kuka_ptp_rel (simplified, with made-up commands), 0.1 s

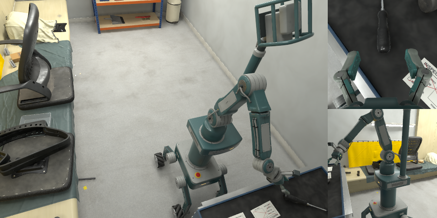R joints 2 10 127 84 43 57, 491 117 607, 48 66 -58, 81 -59 0, 58. Base. Camera 644 -646 1569, -60 27 -75, 32 94 9

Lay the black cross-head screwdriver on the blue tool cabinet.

PTP_REL {A1 0.42, A2 -1.05, A3 -0.24, A4 -2.43, A5 0.29, A6 2.39}
